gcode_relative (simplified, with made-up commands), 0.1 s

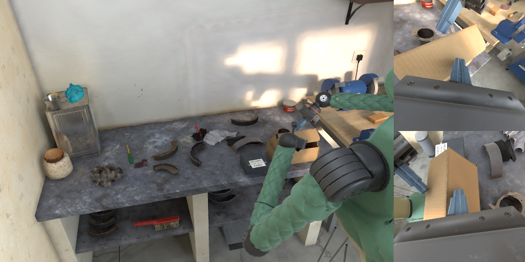R 777 -182 195, 2 71 -71, 100 -3 0, 0. L 683 -135 183, 45 -74 -50, -85 -52 0, 0. Base. Camera -413 845 1209, 78 -28 -57, -36 -93 -4

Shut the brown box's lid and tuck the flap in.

T1 G91 G1 X-1.4 Y1.0 Z-1.0 A0.1 B0.0 C-0.5 S0.0
T2 G91 G1 X2.2 Y-0.4 Z-4.4 A0.0 B0.0 C0.0 S5.0
